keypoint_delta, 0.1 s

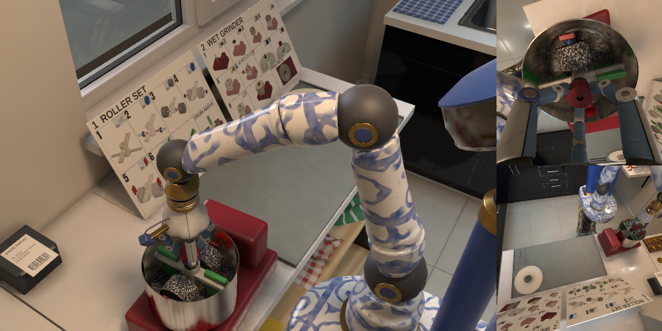R -110 879 699, 2 100 1, -24 0 97, 31, tips 0 -23 145, 22 11 145, -20 11 145. Base. Camera 1961, 1 67 74, 100 -1 0

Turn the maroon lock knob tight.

R499500500498500515507500486t500523487i466487478m528481481 B500500500
